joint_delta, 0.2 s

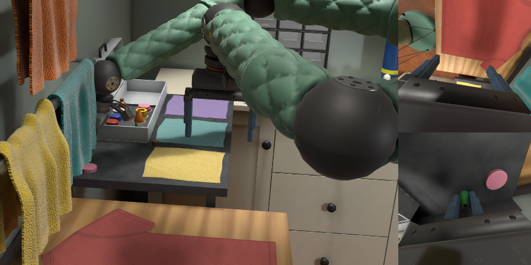R joints 94 31 -115 74 91 -59 45, 983 -217 26, 21 0 -98, 0 100 0, 24. L joints 99 50 -93 125 97 -90 -15, 620 162 251, 0 0 -100, 100 0 0, 110. Torso joints 678. Base. Camera 562 1331 708, 8 -93 -37, -99 -10 4

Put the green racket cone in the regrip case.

R511505505508504488500498 L499500499501498501500500 T503
